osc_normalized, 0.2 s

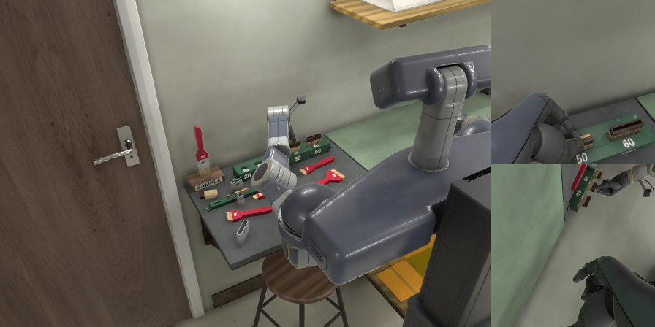R 485 -571 138, 78 -52 -35, 55 84 -1, 49, tips 15 3 124, 15 90 126, 6 44 74, -10 41 66, -21 39 60. L 717 -118 85, -7 -49 -87, -99 -7 11, 0, tips 16 -38 124, 17 -50 124, 7 -45 63, -10 -43 56, -22 -42 52. Base. Camera -401 527 959, 74 -30 -60, -42 -90 -7

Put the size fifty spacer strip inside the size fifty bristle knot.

[0.000, 0.000, 0.000, 0.000, 0.000, 0.000, -0.03, 0.000, 0.000, 0.000, 0.000, 0.000, 0.000, 0.000, 0.000, 0.000, 0.000, 0.000, 0.000, 0.000, 0.000, 0.000, -0.007, 0.003, 0.026, 0.000, 0.000, 0.000, 1.00, 0.000, 0.000, 0.000, 0.000, 0.000, 0.000, 0.000, 0.000, 0.000, 0.000, 0.000, 0.000, 0.000, 0.000, 0.000, 0.000, 0.000, 0.000]
